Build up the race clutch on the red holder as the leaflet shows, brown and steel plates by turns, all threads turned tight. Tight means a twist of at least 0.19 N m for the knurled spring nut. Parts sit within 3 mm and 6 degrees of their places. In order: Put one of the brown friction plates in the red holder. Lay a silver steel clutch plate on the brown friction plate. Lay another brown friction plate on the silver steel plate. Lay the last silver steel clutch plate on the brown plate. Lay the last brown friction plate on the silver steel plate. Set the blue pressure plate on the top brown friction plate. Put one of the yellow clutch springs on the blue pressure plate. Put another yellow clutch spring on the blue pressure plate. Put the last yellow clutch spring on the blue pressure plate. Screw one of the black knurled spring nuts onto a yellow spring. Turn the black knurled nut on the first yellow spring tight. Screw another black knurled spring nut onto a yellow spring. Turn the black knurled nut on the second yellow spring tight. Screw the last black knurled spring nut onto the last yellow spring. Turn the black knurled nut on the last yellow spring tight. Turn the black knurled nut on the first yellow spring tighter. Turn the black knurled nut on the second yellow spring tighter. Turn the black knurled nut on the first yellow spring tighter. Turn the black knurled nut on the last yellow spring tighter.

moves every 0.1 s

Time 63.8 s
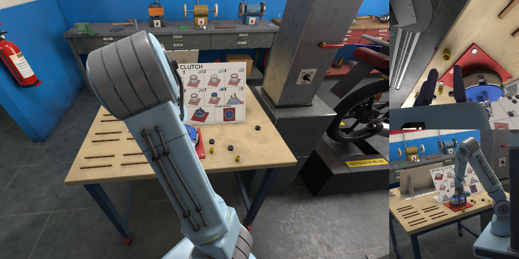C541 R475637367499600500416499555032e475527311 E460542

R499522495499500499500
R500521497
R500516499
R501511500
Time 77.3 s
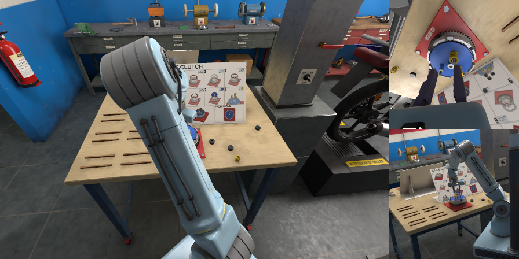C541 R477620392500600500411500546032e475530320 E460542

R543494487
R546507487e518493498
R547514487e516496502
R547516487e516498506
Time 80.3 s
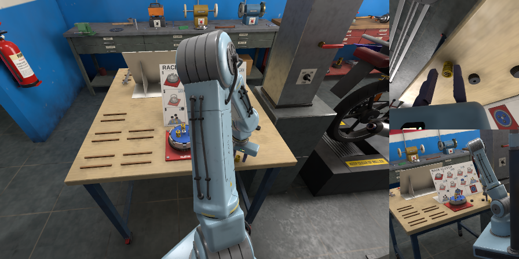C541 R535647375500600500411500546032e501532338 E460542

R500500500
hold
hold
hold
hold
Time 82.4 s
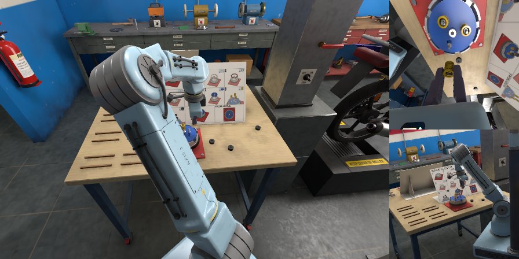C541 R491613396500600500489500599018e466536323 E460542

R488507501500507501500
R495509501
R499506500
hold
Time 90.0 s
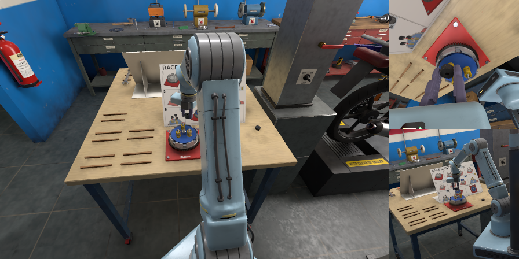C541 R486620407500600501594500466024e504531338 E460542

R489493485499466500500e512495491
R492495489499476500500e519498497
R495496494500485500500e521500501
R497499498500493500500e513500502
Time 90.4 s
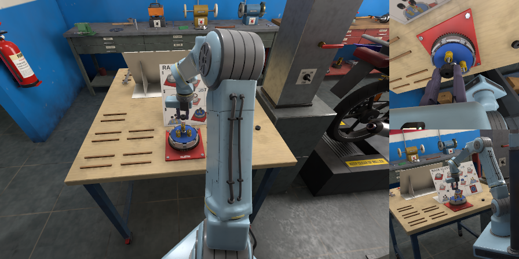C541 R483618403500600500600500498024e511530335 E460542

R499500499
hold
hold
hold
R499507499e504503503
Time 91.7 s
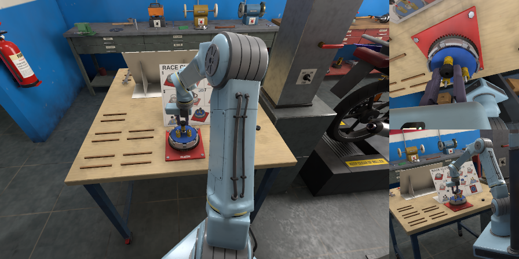C541 R483626403500600500600500498024e514532340 E460542

hold
hold
R499501497500522500500
R498501496500545500500
R497501495500552501500
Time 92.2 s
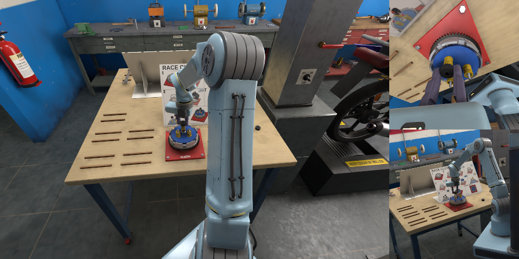C541 R483626402500600500594500465024e511532339 E460542

R496501496500553501500
R495501496500554500500
R495501497500554500500
R494501498500554501500
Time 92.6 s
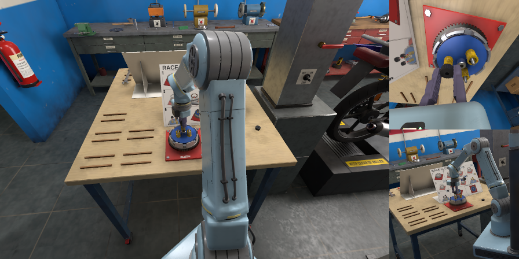C541 R481626400500600500540500408024e505530336 E460542

R494501500500553501500
R494501501500553501500
R494501502500554500500
R495501503500553500500
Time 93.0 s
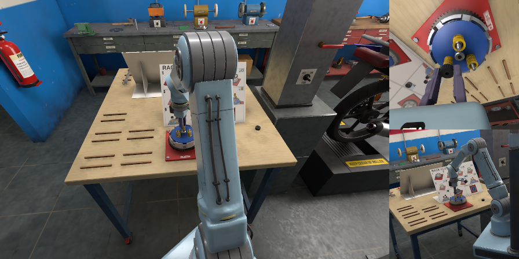C541 R479626400500600500462500407024e499530335 E460542

R495501504500555501500
R496501505500556501500
R497501505500556501500
R498501506500557501500
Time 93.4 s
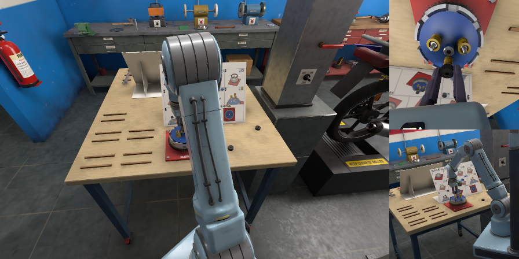C541 R477626402500600500406500466024e492531334 E460542

R500501506500558501500
R501501506500557501500
R503501506500559501500
R504501505500559501500
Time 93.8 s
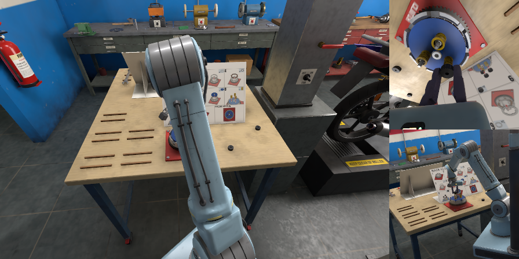C541 R477626405500600500414500551024e485534335 E460542

R505501504500558501500
R506501503500559501500
R506501502500559501500
R507501500500559501500
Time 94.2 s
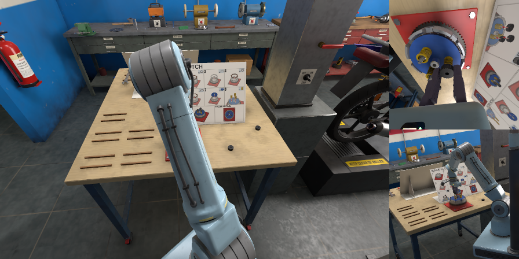C541 R480626406500600500483500599024e478536335 E460542

R507501499501560500500
R506501498501558500500
R506501496500558500500
R505501495500559500500
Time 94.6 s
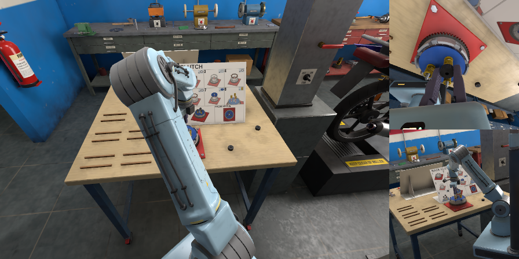C541 R482626405500600500566500575024e469539333 E460542

R504501494500560500500
R503501494500558500500
R501501494500559500500
R500501494500558500500
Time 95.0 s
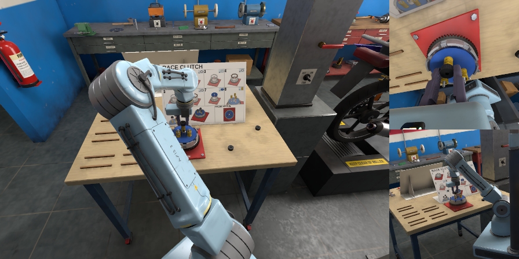C541 R483626403499600500600501495024e458546332 E460542

R500501496500539500500
R501501498500515499500
hold
hold
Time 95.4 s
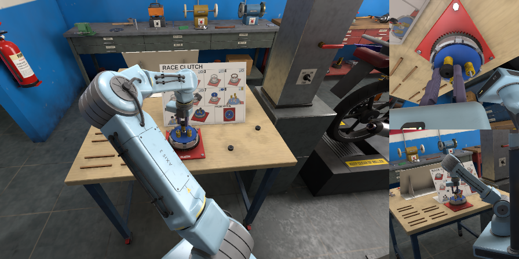C541 R482626402499600500592501461024e452550331 E460542

R502501499500500499510
R503500499500496499500
R503500503500474500500
R502500506500452500500
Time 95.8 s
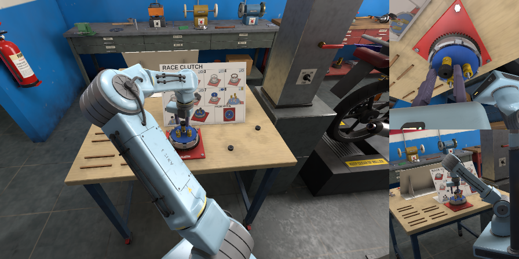C541 R483626402500600500597500477034e455548331 E460542

R501500508500443500500
R499499508500441500500
R498499508500442500500
R496499507500441500500
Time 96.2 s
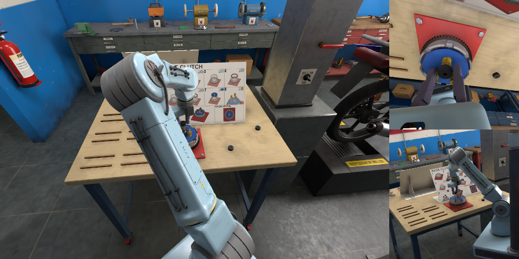C541 R483626405500600500580500560034e467541333 E460542

R493500505500442500500
R493500504500441500500
R492500502500440499500
R492500501500441499500
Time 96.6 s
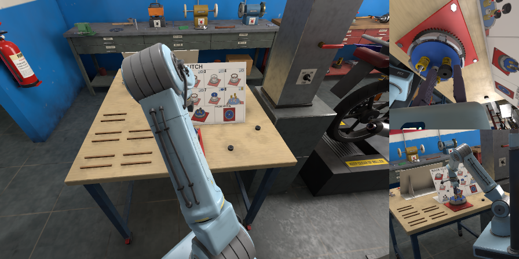C541 R480626407500600500502500600034e476537335 E460542

R492500499500442500500
R493500497500440500500
R494500495500441500500
R494500494500441500500
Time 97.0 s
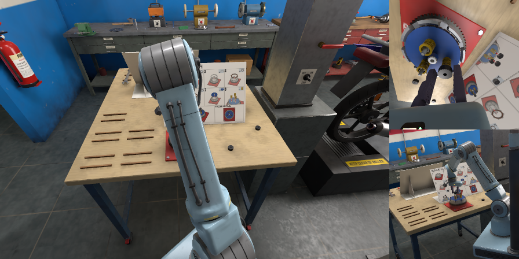C541 R477626405500600500424500565034e484534335 E460542

R496500493500441499500
R497500493500442499500
R499500492500442500500
R502500492500443500500
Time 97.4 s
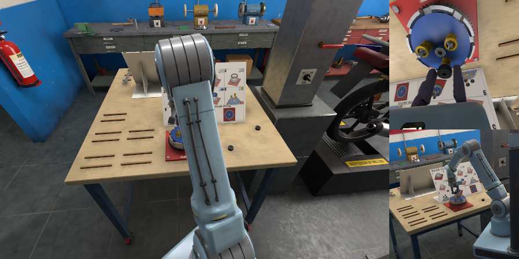C541 R476626402500600500402500481034e491532335 E460542

R503499493500444499500
R504500494500444499500
R505501495500445500500
R506500496500446500500
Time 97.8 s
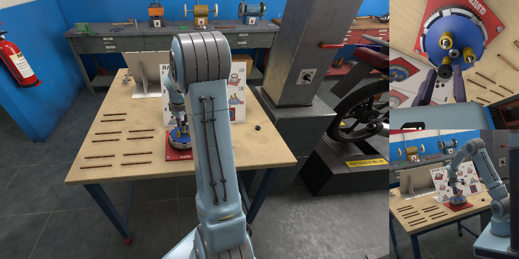C541 R478626400500600500449500414034e498530335 E460542

R507500497500446500500
R507500499500446500500
R507500500500447500500
R507500502500446500500
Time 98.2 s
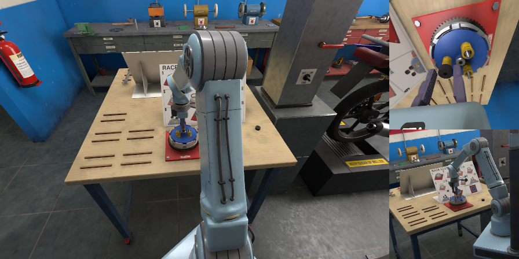C541 R481626399500600500527500404034e505530335 E460542

R507500503500446500500
R506500504500446500500
R504500505500450500500
R502500504500469500500
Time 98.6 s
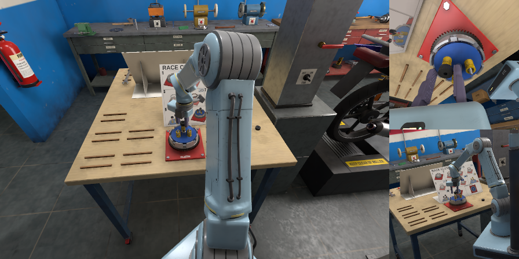C541 R483626401500600500588500453034e511531338 E460542

R499500502500494500481
R496500499500522500500
R495500497500543500500
R495500496500552501500
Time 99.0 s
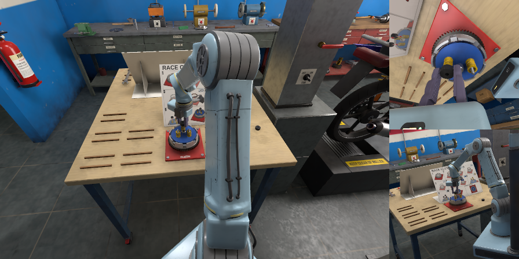C541 R482626401500600500574500433025e509531337 E460542

R494500497500554501500
R493500498500554500500
R493500499500555500500
R493500501500555500500
